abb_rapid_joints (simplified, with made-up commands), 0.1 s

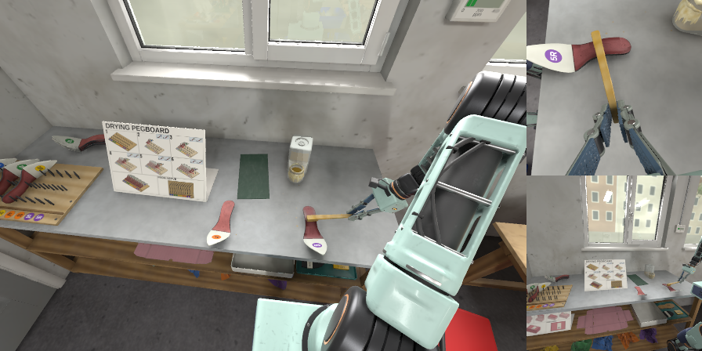R joints 30 53 -6 99 38 51 17, 454 -152 57, 2 47 -88, 99 14 10, 13. Torso joints 410. Base. Head 6 49. Camera -1 143 763, 65 7 -75, 10 -99 0
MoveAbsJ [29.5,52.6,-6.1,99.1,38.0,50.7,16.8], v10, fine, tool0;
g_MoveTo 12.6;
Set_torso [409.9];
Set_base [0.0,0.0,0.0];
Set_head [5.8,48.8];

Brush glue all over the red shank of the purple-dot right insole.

MoveAbsJ [20.0,61.4,-12.2,79.8,30.7,66.1,36.9], v800, fine, tool0;
g_MoveTo 9.2;
Set_base [0.0,0.1,0.0];
Set_head [5.6,48.7];
